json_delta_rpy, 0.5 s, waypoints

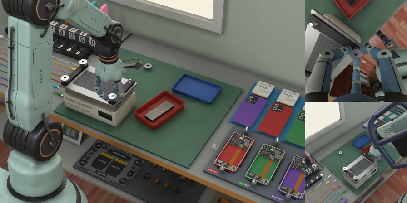R 314 -8 141, 1 0 -100, -99 -16 -1, 23, tips 0 -19 146, 17 9 146, -17 11 146. Base. Camera -679 -787 1222, 63 40 -66, 52 -85 -2

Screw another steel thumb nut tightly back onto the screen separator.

{"arm": {"position": {"x": -0.4, "y": 0.0, "z": 0.2}, "rotation": {"roll": -0.5, "pitch": 0.2, "yaw": 38.0}, "grip": 0.27, "thumb": {"thumb_x": 0.0, "thumb_y": -8.0, "thumb_z": 0.3}, "index": {"index_x": 5.3, "index_y": 3.6, "index_z": 0.0}, "middle": {"middle_x": -6.6, "middle_y": 3.1, "middle_z": 0.2}}, "base": {"forward": 0.0, "left": -0.1, "turn_left": 0.0}}
